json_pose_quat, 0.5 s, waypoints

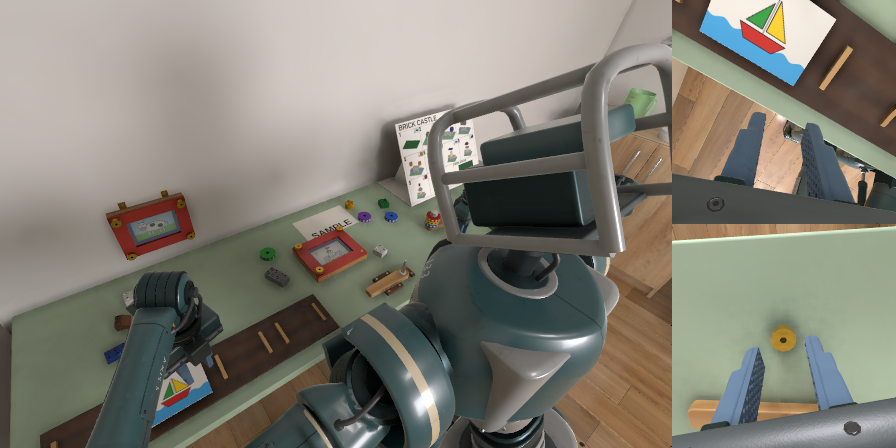R 338 -433 39, 0 0 -100, -17 99 0, 34. L 298 404 132, -1 0 -100, 31 -95 -1, 31. Base. Camera -73 397 726, 61 -47 -64, -58 -81 5
{"right": {"position": [0.338, -0.433, 0.039], "rotation": [0.001, -0.086, 0.996, 0.000], "gripper": 0.034}, "left": {"position": [0.298, 0.404, 0.132], "rotation": [0.002, -0.988, -0.156, 0.007], "gripper": 0.031}, "base": [0.000, 0.000, 0.000]}

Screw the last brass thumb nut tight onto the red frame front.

{"right": {"position": [0.335, -0.434, 0.014], "rotation": [0.000, -0.061, 0.998, 0.000]}}
